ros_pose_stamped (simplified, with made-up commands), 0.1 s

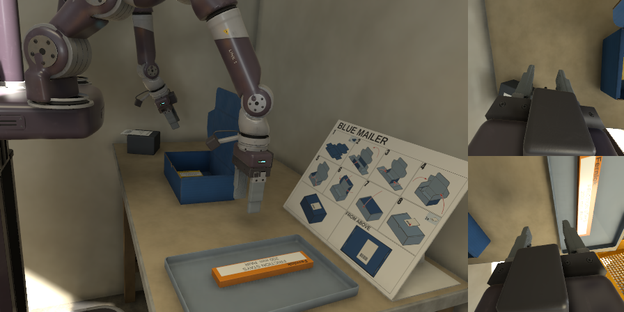R 436 -380 915, -1 2 -100, 2 -100 -2, 65. L 420 282 949, 48 13 -87, -22 -94 -26, 46. Base. Camera 119 -1038 1235, 37 88 -29, 93 -37 8
right_pose: {position: {x: 0.4363, y: -0.3795, z: 0.9148}, orientation: {x: -1.000, y: -0.011, z: 0.005, w: 0.009}}
right_gripper: {position: 0.0646}
left_pose: {position: {x: 0.4195, y: 0.2822, z: 0.9492}, orientation: {x: -0.956, y: 0.138, z: -0.237, w: 0.101}}
left_gripper: {position: 0.0458}
base: {forward: 0.0000, left: 0.0000, turn_left: 0.000}

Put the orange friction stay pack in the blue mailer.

right_pose: {position: {x: 0.4406, y: -0.4429, z: 0.9127}, orientation: {x: -1.000, y: -0.015, z: 0.004, w: 0.004}}
left_pose: {position: {x: 0.4196, y: 0.2821, z: 0.9492}, orientation: {x: -0.956, y: 0.138, z: -0.237, w: 0.101}}
